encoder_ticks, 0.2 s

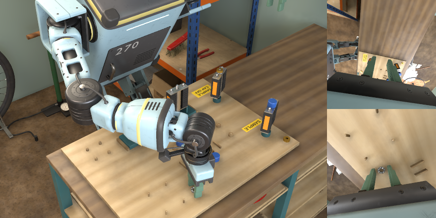R joints 112 24 -84 60 83 -91 146, 648 -199 867, -1 0 -100, -94 33 1, 33. L joints 154 53 -87 99 118 -115 -36, 436 299 1177, 0 0 -100, 100 1 0, 32. Torso joints 380. Base. Camera 1187 -723 1762, -61 47 -64, 61 79 0
3326,2316,1098,2734,2993,1017,3706,33,3798,2652,1053,3176,3388,735,1637,32,380,0,0,2048

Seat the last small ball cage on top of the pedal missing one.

3326,2318,1096,2741,2988,1020,3711,28,3798,2652,1052,3176,3388,735,1636,32,380,0,0,2048
